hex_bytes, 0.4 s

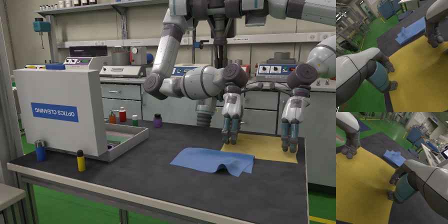R 239 358 979, 0 100 -1, -43 -1 -90, 29, tips 22 37 151, 30 83 153, 6 89 153. L 414 357 894, -1 100 0, 43 1 90, 36, tips 21 -30 152, 30 -83 153, 6 -89 154. Base. Camera 377, -1 25 97, 100 3 0

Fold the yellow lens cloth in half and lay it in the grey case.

800800800800800800D2C7F47C28208087FD8088007E97FE8048007FE800800800D4E7F781180A7FF8098018008237F7800800800
